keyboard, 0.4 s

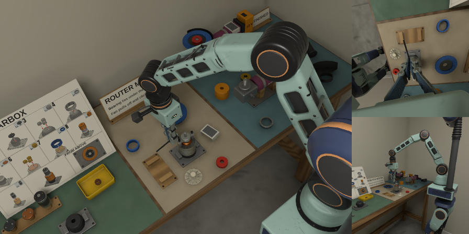R -108 973 652, 6 100 -2, -68 5 73, 2. Base. Camera 1118, -8 80 60, 100 10 0

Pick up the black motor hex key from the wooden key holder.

> f3 w1 x2
